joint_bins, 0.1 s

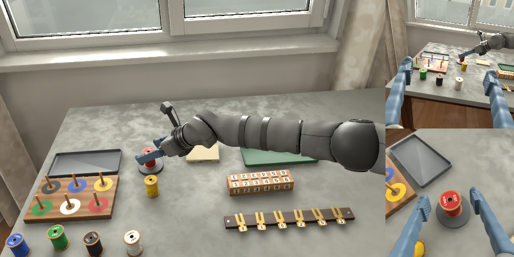R joints 68 2 -71 33 -138 35 6, 864 -11 70, 73 30 -62, 38 -93 0, 70. L joints -44 54 32 133 114 -15 130, 459 347 241, 88 -48 -7, -48 -88 -4, 124. Camera 178 302 692, 66 -46 -59, -59 -80 -4

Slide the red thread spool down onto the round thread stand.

129 138 125 150 118 139 139 145 128 128 128 128 128 128 128 255
